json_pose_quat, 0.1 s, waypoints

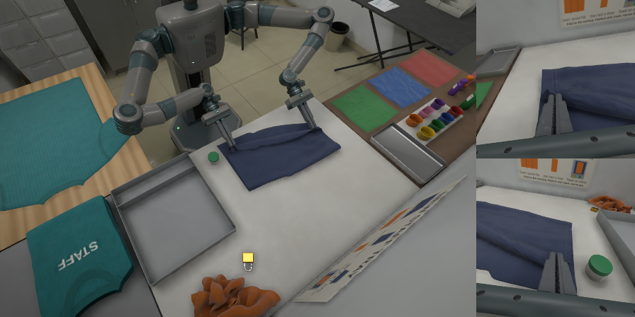R 618 -150 846, 87 0 -50, -1 -100 0, 3. L 744 229 844, 87 -1 -50, -1 -100 0, 3. Base. Camera 1136 -472 1715, -43 30 -85, 56 83 1
{"right": {"position": [0.618, -0.150, 0.846], "rotation": [0.000, -0.865, 0.004, -0.501], "gripper": 0.003}, "left": {"position": [0.744, 0.229, 0.844], "rotation": [0.003, 0.865, -0.004, 0.501], "gripper": 0.003}, "base": [0.000, 0.000, 0.000]}

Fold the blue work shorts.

{"right": {"position": [0.615, -0.150, 0.843], "rotation": [-0.001, -0.866, 0.004, -0.499], "gripper": 0.001}, "left": {"position": [0.742, 0.229, 0.842], "rotation": [0.004, 0.866, -0.003, 0.500], "gripper": 0.002}}
